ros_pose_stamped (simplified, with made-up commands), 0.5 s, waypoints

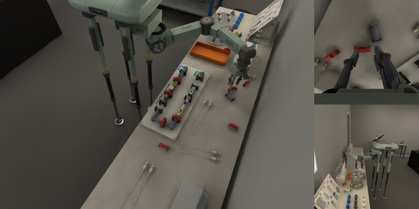R 785 22 90, 0 0 -100, -78 -62 0, 42. Base. Camera 698 -1001 1080, -25 53 -81, 91 41 -1
pose: {position: {x: 0.7853, y: 0.0216, z: 0.0899}, orientation: {x: 0.900, y: -0.436, z: 0.002, w: 0.002}}
gripper: {position: 0.0421}
base: {forward: 0.0000, left: 0.0000, turn_left: 0.000}

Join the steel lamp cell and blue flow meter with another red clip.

pose: {position: {x: 0.7849, y: 0.0208, z: 0.0905}, orientation: {x: 0.900, y: -0.436, z: 0.002, w: 0.001}}
base: {forward: 0.0091, left: 0.0238, turn_left: 0.000}
